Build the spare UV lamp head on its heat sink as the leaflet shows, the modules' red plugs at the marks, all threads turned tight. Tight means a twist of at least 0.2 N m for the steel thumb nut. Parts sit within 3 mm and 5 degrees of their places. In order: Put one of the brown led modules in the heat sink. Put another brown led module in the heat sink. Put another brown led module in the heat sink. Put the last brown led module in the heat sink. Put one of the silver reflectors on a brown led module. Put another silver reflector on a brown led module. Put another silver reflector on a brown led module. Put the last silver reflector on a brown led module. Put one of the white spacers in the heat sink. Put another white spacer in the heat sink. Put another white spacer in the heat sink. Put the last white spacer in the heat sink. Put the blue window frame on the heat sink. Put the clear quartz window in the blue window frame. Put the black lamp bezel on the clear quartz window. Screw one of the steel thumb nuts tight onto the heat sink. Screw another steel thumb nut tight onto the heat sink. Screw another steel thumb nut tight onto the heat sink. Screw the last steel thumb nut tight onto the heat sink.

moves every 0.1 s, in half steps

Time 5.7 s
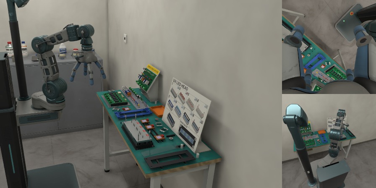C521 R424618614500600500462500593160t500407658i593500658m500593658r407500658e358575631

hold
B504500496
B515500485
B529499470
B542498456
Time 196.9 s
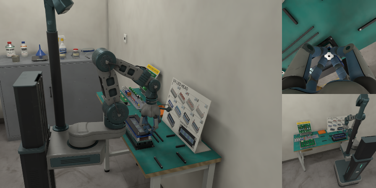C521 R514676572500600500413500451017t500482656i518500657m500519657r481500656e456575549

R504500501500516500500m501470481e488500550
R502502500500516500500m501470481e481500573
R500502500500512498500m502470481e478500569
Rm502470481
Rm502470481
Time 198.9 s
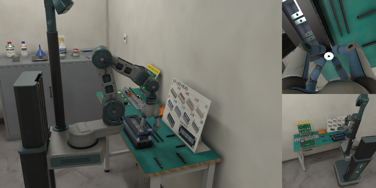C521 R514677572500600500576500435030t500475657i524500657m500524657r476500657e453575561

R500500500498380500500i501500500e502500502
R500500500498380500500e502500500
R500500500500380500500e502500500
R502500500500380500500e502500502
R500500500498380500500e502500502
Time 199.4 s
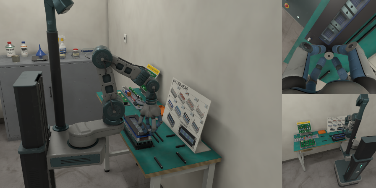C521 R514677572500600500592500538030t500475658i525500657m500525657r475500658e453575561

R500500500498380500500e500500500
R500500500500380500500e500500500
R500500500500380500500e500500502
R500500500498380500500e500500502
R500500500498380500500e500500500
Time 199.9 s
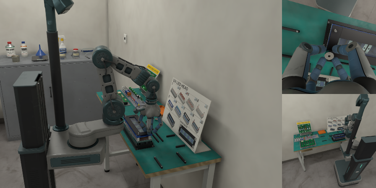C521 R514677572500600500508500600030t500475658i525500657m500525657r475500658e453575561

R500500500500380500500e500500500
R500500500500382500500e498500500
R500500500500382500500e498500500
R500500500500380500500e498500500
R500500500500380498500e498498500
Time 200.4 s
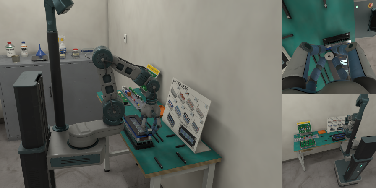C521 R514677572500600500415499553030t500475658i525500657m500525657r475500658e453575561

R500500500500386498500e498498500
R498500500498422500500
R500500500498462500500
R500500498500482500500e498502502
R500500498500486500500
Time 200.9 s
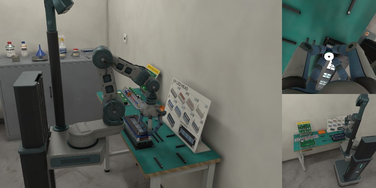C521 R514677572500600500400500504030t500475658i525500657m500525657r475500658e453575560

R500500500500486500500
R502500500500486500500
R500500500500486500500
R500498502500486500500
R502498502500486500500e507500477
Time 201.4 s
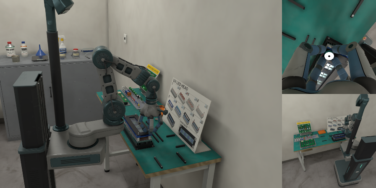C521 R514677572500600500400500491030t500475658i525500657m500525657r475500658e453575560

R506500501500486500500e522500447
R502502498500486500500e530500420
R496500497502484500500e525500424
R494500499502484500500
R496500502502486500500e508498481
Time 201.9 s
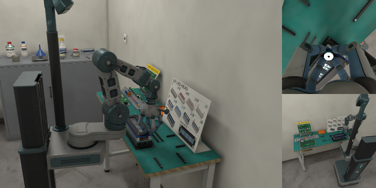C521 R514677572500600500403500478030t500475658i525500657m500525657r475500658e458575545

R500500502500486500500
R502500498500486500500
R500500500500490500500
hold
hold
R500500500500502500500t500505500i496500500m500496500r505500500
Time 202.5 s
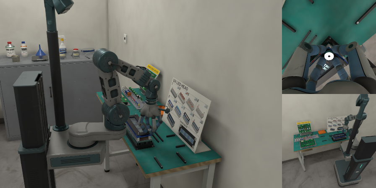C521 R514677572500600500405500470030t500475658i525500657m500525657r475500658e459574543

R500500500500506500500e505502491
R500500500500518500500t500505500i496500500m500496500r505500500e507500489
R500500498500536500500t500505500i496500500m500496500r505500500e506500487
R500500500502570500500t500501499i496500500m500495500r501500499e514498480
R500500500502600502500t500502499i499500500m500499500r502500499e521498473
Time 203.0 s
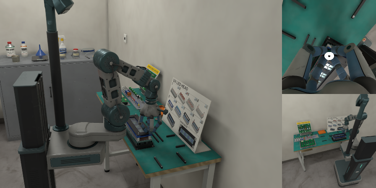C521 R514677572501600500400501498021t500480658i521500658m500521658r480500658e461574540

R500500500502614502500t500510495i488500494m500488494r513500493e525496471
R500500500500618500500t500517491i478500487m500477486r525500486e525496471
R500500500500618500500t500522487i471500481m500470480r531500480e525496471
R500500500502618500500t500521488m500471481r530500481
R500498500502620500500t500520489i472500483e507500489
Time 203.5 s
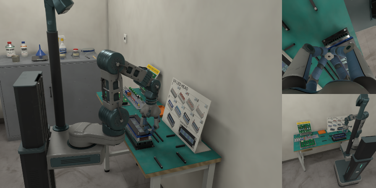C521 R514677572500600500449500586017t500482657i518500656m500519657r482500657e466574534

R500498500500620500500
R500498500502618502500m500472482e502500500
R500498502502618502500
R500498500500618500500e500500500
R500498502500618500500
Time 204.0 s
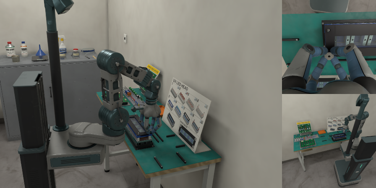C521 R514677572500600500553500585017t500482657i519500656m500519657r482500657e466574533

R500498502500618500500e502500498
R500498502502618500500
R502498500502618500500e500500498
R502498500502618500500e503500496
R502498500500618500500
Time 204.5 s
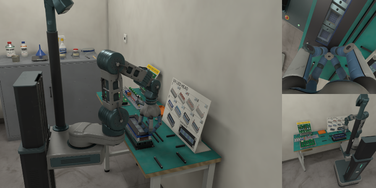C521 R514677572500600500600500494017t500482657i519500656m500519657r482500657e466574533

R502498500500618500500e500500500
R502498500500618500500
R502498500502618498500e498500498
R502498500500620498500e500500496
R502498500500620500500
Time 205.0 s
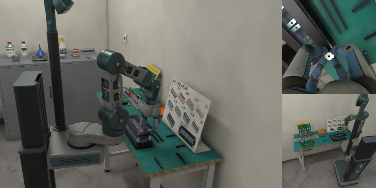C521 R514677572500600500542500409017t500482657i519500656m500519657r482500657e466573534

R502498500500618500500e500500496
R502498500500618498500
R502498498502618498500
R502498500500612500500
R500498500500578500500
